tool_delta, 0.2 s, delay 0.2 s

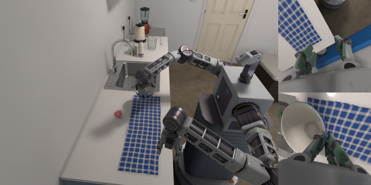R 30 805 930, 6 96 29, -14 29 -94, 15. L 138 723 436, 1 100 0, 93 -1 -37, 67. Camera 1844, 0 64 77, 100 0 0

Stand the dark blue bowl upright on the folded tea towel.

R514594484500499500486 L500500500
